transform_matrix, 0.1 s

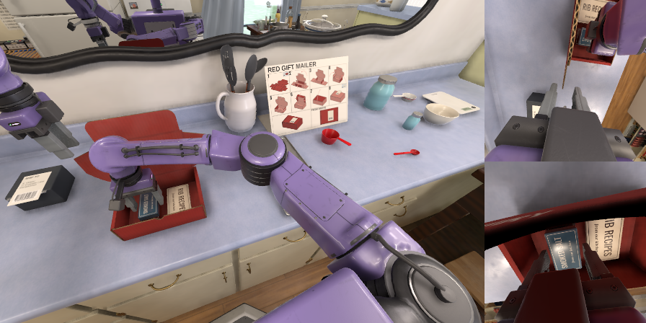R 521 105 51, 0 0 -100, -13 -99 0, 66. L 615 218 242, 1 -7 -100, -99 16 -2, 32. Base. Camera 123 -33 554, 63 -29 -72, -42 -91 0
right matrix: 0.992 -0.125 -0.004 0.521 -0.125 -0.992 -0.004 0.105 -0.003 0.004 -1.000 0.051; gripper: 0.066
left matrix: -0.165 -0.986 0.010 0.615 -0.984 0.164 -0.072 0.218 0.070 -0.022 -0.997 0.242; gripper: 0.032
base: 0.000 0.000 0.000

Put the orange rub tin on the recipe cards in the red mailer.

right matrix: 0.992 -0.125 -0.004 0.521 -0.125 -0.992 -0.004 0.105 -0.003 0.004 -1.000 0.074
left matrix: -0.165 -0.986 0.010 0.615 -0.984 0.164 -0.072 0.218 0.069 -0.022 -0.997 0.242
